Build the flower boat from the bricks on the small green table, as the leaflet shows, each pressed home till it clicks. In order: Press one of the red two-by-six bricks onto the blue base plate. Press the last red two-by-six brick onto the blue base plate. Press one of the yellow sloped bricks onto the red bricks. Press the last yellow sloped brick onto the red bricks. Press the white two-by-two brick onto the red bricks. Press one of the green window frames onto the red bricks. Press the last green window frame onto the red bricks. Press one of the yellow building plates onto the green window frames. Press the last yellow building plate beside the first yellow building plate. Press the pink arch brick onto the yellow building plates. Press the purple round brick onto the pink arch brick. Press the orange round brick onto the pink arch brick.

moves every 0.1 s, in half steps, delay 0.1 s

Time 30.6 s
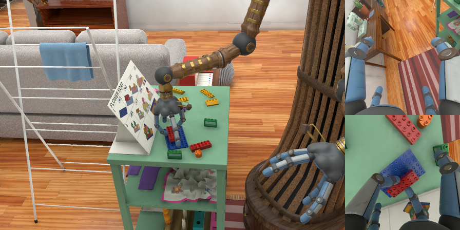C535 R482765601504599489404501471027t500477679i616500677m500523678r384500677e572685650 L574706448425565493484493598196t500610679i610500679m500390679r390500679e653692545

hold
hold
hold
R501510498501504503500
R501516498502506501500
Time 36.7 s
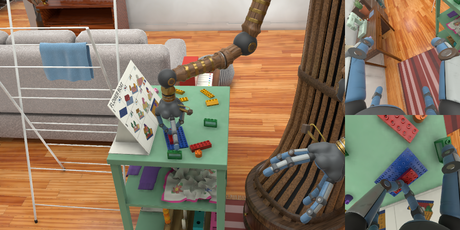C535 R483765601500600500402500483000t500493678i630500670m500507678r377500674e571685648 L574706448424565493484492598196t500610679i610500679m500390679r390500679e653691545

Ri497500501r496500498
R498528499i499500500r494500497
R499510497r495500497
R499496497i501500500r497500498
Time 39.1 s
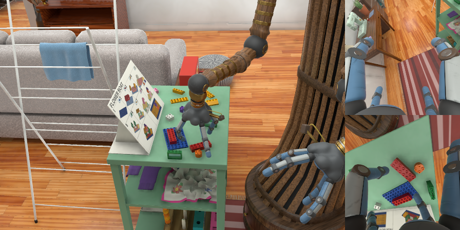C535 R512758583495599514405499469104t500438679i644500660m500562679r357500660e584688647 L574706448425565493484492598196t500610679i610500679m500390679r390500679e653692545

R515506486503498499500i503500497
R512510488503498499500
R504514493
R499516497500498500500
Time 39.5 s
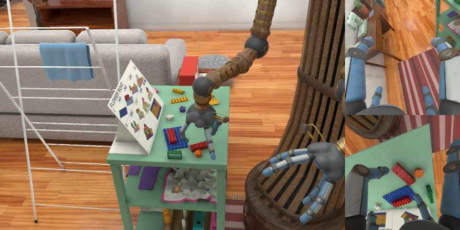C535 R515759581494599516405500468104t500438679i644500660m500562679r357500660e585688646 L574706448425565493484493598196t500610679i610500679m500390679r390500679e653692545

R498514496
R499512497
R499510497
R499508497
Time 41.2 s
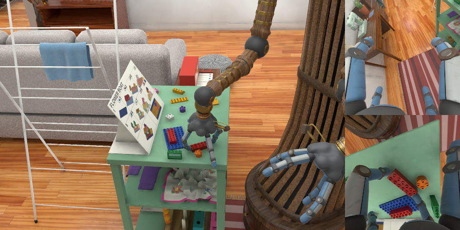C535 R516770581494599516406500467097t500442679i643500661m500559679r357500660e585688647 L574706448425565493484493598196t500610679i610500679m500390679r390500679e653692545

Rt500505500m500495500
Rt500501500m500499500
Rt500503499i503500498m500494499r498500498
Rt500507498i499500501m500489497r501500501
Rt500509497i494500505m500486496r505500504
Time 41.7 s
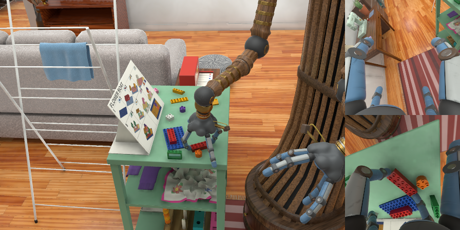C535 R516770581494599516406500467092t500445679i643500660m500557679r358500662e585688647 L574706448425565493484492598196t500610679i610500679m500390679r390500679e653692545

Ri492500506r507500506
R498494496t500509498i491500507r508500506
R497478498500496500500i492500505r507500505
R495472501498486499500i492500505r505500503
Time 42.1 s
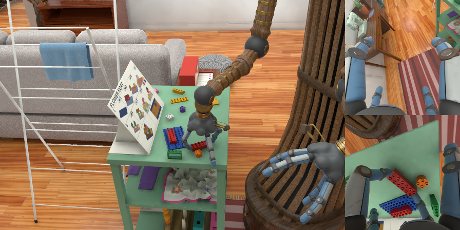C535 R516768581494599516406500467091t500445679i635500667m500555678r367500668e586688647 L574706448425565493484492598196t500610679i610500679m500390679r390500679e653692545

R488478509499474497500i492500505
R481486512499466497500i492500505r499500499
R477490514498464499500i492500504
R476494516498466499500
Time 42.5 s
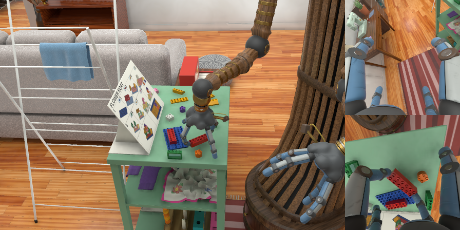C535 R513763584493599512415500447091t500445679i625500673m500555678r376500674e587689649 L574706448425565493484492598196t500610679i610500679m500390679r390500679e653692545

R478496517499466497500
R477498519500464500500i495500502
R476498516500464500500
R476498516500466500500
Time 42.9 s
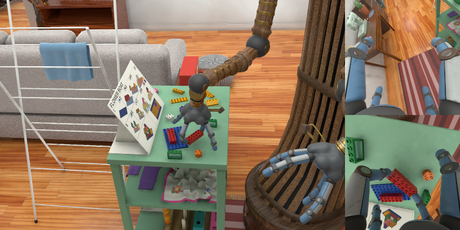C535 R508761589490599509433500426091t500445679i618500676m500555678r376500674e588690652 L574706448425565493484492598196t500610679i610500679m500390679r390500679e653692545

R475498518499466502500
R477500519499466502500
R477500519500464500500
R478500517502464501500
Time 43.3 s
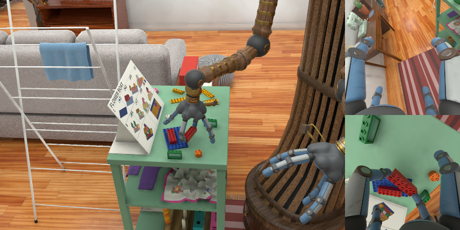C535 R503760593488599505456499410091t500445679i616500677m500555678r376500674e589690654 L574706448425565493484492598196t500610679i610500679m500390679r390500679e653692545

R475500518501466503500
R475498518501466503500
R477498519501466503500
R478500517501466503500
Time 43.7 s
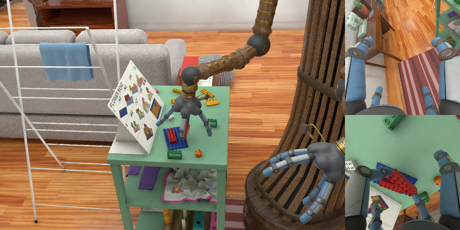C535 R498759598486599502482499402091t500445679i616500677m500555678r376500674e589691656 L574706448425565493484492598196t500610679i610500679m500390679r390500679e653692545

R478500517501464503500
R479502515501466503500
R481508512501470503500
R489514507501478503500
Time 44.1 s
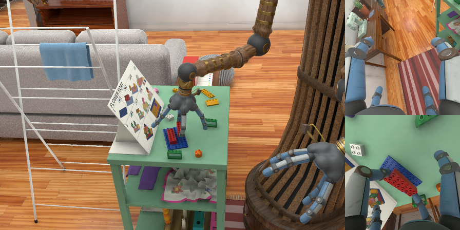C535 R493759601484599498510499400091t500445679i616500677m500555678r376500674e590691658 L574706448425565493484492598196t500610679i610500679m500390679r390500679e653692545

R496518502
R499516497
R499510497
R499506497
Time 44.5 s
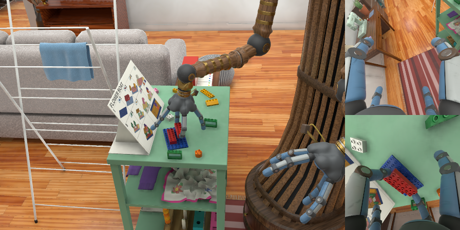C535 R492762602483599497516500401091t500445679i616500677m500555678r376500674e590691658 L574706448425565493484492598196t500610679i610500679m500390679r390500679e653692545

hold
R498504496500498500500
hold
R499504497
R498504496
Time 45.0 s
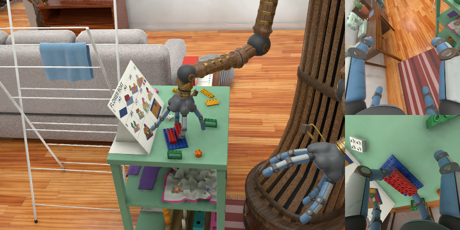C535 R492762602483599497517499401091t500445679i616500677m500555678r376500674e590691658 L574706448425565493484493598196t500610679i610500679m500390679r390500679e653692545

R493506496
R493512496
R496522495
R498524496
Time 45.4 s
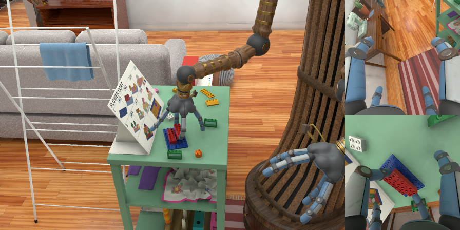C535 R491763602483599497517499401091t500445679i616500677m500555678r376500674e590691658 L574706448425565493484492598196t500610679i610500679m500390679r390500679e653692545

R495522497
R495516497
R497512498
R499510497
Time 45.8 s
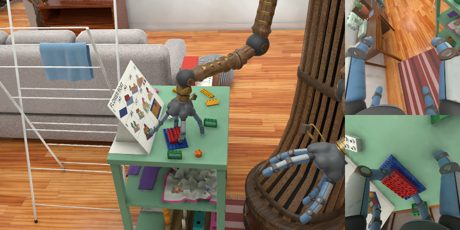C535 R491767602483599497517500401091t500445679i616500677m500555678r376500674e589691657 L574706448425565493484493598196t500610679i610500679m500390679r390500679e653692545

R499510497
hold
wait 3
R499510497
R499510497501498498500t500507498m500491498r496500498
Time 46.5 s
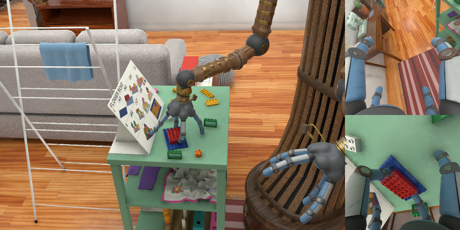C535 R490768602483599497517500401090t500445679i616500677m500555678r376500674e589691657 L574706448425565493484492598196t500610679i610500679m500390679r390500679e653692545

R499506497t500502500m500497500r499500499
R499502497500500500500t500499500m500501500r499500500
Rt500499500m501501500r501500501
Rt500498500m500502500r504500503
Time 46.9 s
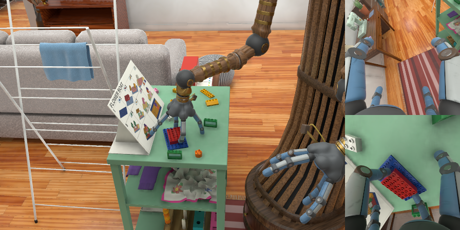C535 R491768602483599497518500402093t500444679i616500677m500557679r375500673e588691657 L574706448425565493484492598196t500610679i610500679m500390679r390500679e653692545

Rt500498500m500502500
Rt500496500i504500498m500504500r498500499
Ri508500496m500503500r492500495
Ri516500491r488500492
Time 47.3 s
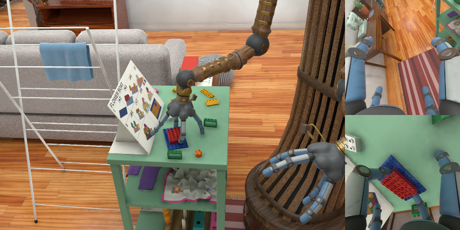C535 R491768602483599497518500402099t500441679i618500676m500559678r378500675e589691657 L574706448425565493484492598196t500610679i610500679m500390679r390500679e653692545

Ri517500490r485500489
R498500496i516500490r491500493
R498488496i513500491r484500488
R499478497i510500492
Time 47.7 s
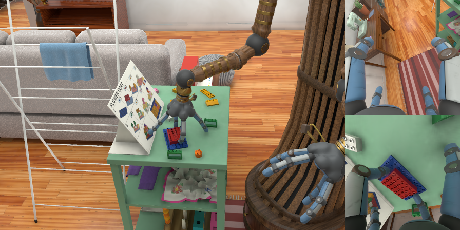C535 R490767602483599497518500402101t500439679i637500665m500560678r368500669e588691657 L574706448425565493484492598196t500610679i610500679m500390679r390500679e653692545

R498482499r489500491
R496492502i504500496
R497498501500502500500i502500498r495500496
hold
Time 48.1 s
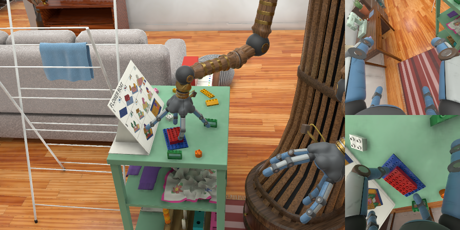C535 R490763603483599497517500402102t500439679i645500658m500560678r358500661e589691657 L574706448425565493484492598196t500610679i610500679m500390679r390500679e653692545

hold
Rt500503500m500498500
Rt500508500m500492500
Rt500512500m500489500
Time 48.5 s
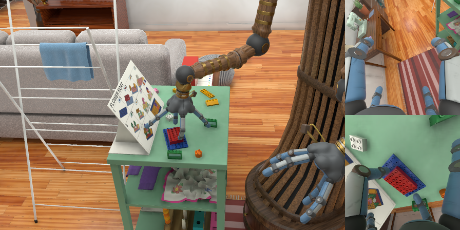C535 R490763602483599497517500401099t500441679i645500658m500560678r354500657e589691658 L574706448425565493484492598196t500610679i610500679m500390679r390500679e653692545

Rt500512500m500489500
Rt500512500m500489500
Rt500512500m500489500
Rt500512500m500489500
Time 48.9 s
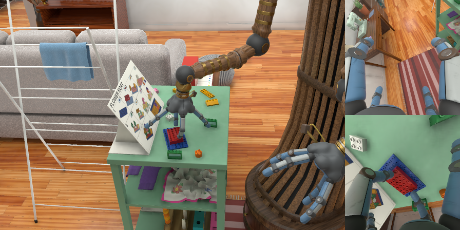C535 R490763602483599497517500401071t500456679i645500658m500546679r354500657e589691658 L574706448425565493484492598196t500610679i610500679m500390679r390500679e653692545

Rt500510500m500489500
Rt500505500m500490500
Rt500503500m500496500
Rr501500500
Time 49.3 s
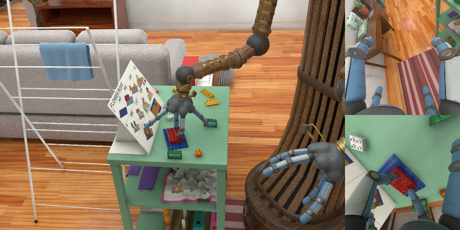C535 R490763602483599497517500401048t500467679i645500658m500534679r354500657e589691658 L574706448425565493484492598196t500610679i610500679m500390679r390500679e653692545

Rt500505498i498500502m500496498r503500503
R499506497t500501500i501500500m500498500r499500500
R499514497t500502499i500500501m500497499r500500501
R499520497t500504499i495500504m500494498r503500502
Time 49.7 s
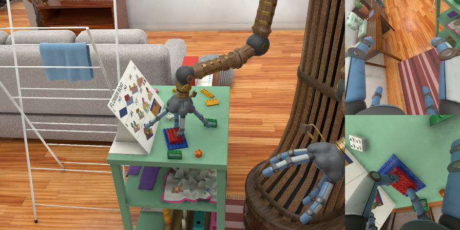C535 R490763602483599497517500401042t500470678i645500658m500532678r354500658e589691658 L574706448425565493484492598196t500610679i610500679m500390679r390500679e653692545

R499520497t500498501i500500499m500500501r500500499
R497522501i502500498r498500498
R499528502i508500493m501503503
R499532502t500496502m501504504
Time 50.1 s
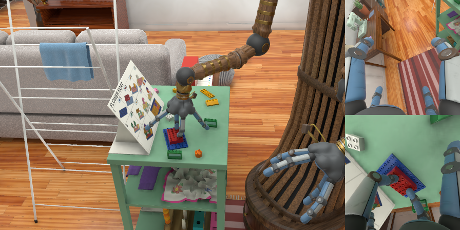C535 R490765602483598496517499401038t500471678i641500662m499529676r354500657e589690657 L574706447424565493484492598196t500610679i610500679m500390679r390500679e653691545

R498538503t500495502i504500496m501505504
R498542503i501500499
R498544503t500494502m501506505
R498548503t500496502m501506504
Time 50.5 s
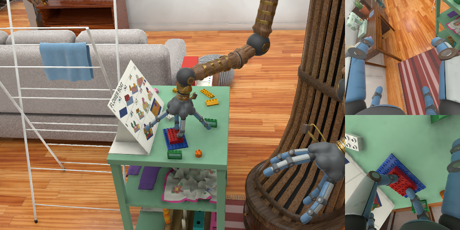C535 R490765602482598496517499401038t500471677i646500657m500528676r354500657e589690657 L574706448424565493484492598196t500610679i610500679m500390679r390500679e653691545

Rt500501500i497500502m500500501r503500503
Rt500505499i494500506m500496499r507500506
Rt500506499i493500506m500493499r507500506
Ri492500506r508500506
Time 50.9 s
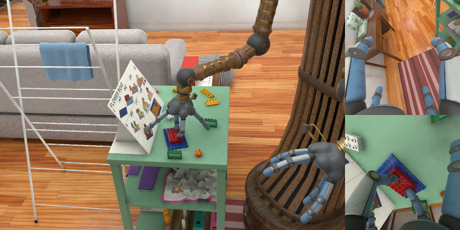C535 R490766602482598496517499401039t500471676i643500660m500530675r358500661e588690657 L574706448424565493484492598196t500610679i610500679m500390679r390500679e653691545

R498546503502500497500i492500506r508500506
Ri492500506r508500506
Ri492500505r508500505
R498550503i492500505r508500505
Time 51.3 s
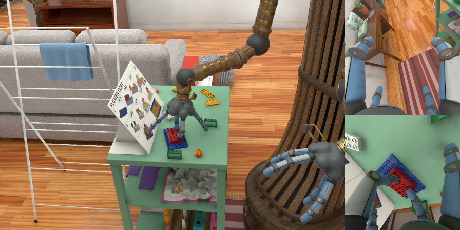C535 R490766602483598496517499401039t500471676i633500668m500530675r367500668e588690657 L574706448424565493484492598196t500610679i610500679m500390679r390500679e653691545

R498554503i492500505r508500505
R498556503i492500505r508500505
Ri491500505r509500505
hold
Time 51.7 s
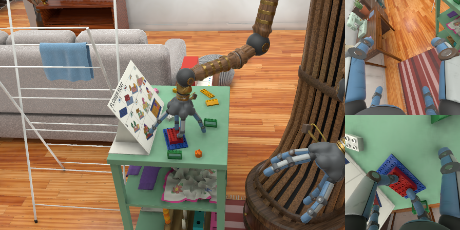C535 R490766602483598497517500401039t500471676i624500674m500530675r376500674e588690657 L575706448424565493484492598196t500610679i610500679m500390679r390500679e653691545

hold
R501554503i497500501r503500501
R502554504
Ri497500501r503500501
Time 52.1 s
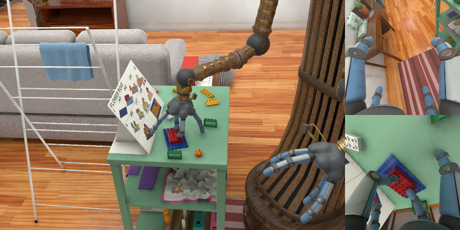C535 R490766602482598497517500401039t500471676i617500676m500529675r383500676e588690657 L574706448424565493484492598196t500610679i610500679m500390679r390500679e653691545

R504554505
hold
hold
R504532505
R504512505
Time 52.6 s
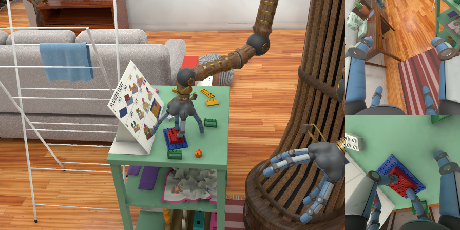C535 R490766602482598497517500402038t500471677i616500677m499529675r384500677e588690657 L574706448425565493484493598196t500610679i610500679m500390679r390500679e653691545

R510508503
R516504500t500499501m501500500
R521504503t500490504i524500486m501509504r476500486
R521504503t500488505
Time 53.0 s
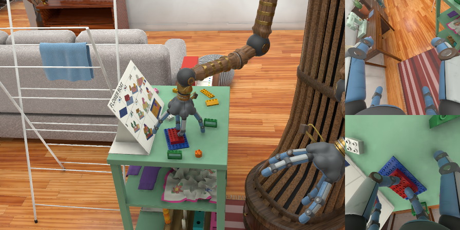C535 R492766603484599497517500401026t500476675i616500677m500522674r384500677e590691658 L573706448425565493484493598196t500610679i610500679m500390679r390500679e653692545

R512506503t500488505i519500488m500510505r481500488
Rt500490504i513500489m500511505r487500489
Rt500491503m500512505
R497504498500500500500t500490503m500513505 L498504496
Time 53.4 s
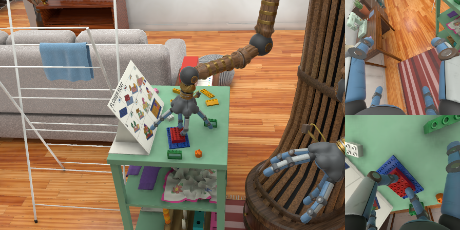C535 R495765604483599497517500401035t500471678i641500661m500525676r359500661e593691659 L574706447425565493484492598196t500610679i610500679m500390679r390500679e653692545

Ri503500498m500515506r497500498
R501508498t500493503m500513505
Rt500495502
Rm500502501
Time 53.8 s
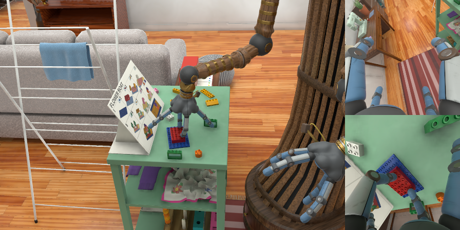C535 R494764604483598496517499402051t500465680i646500657m500536680r353500657e593691659 L574706448425565493484493598196t500610679i610500679m500390679r390500679e653692545

Rt500493501m500505500
hold
R501506498
R500496500
R500484500500504500500t500493501m501507500 L499506497
R498468499498512499500t500494499m500508499
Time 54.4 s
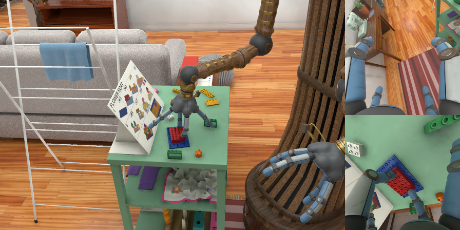C535 R495764604483599497517500401061t500459680i646500658m500539680r354500657e593691660 L574706448425565493484492598196t500610679i610500679m500390679r390500679e653692545

R499460506495520497500m500506499
R498458520493530496500t500499498
R498462531493536496500t500500499m500501500
R498470543495536497500
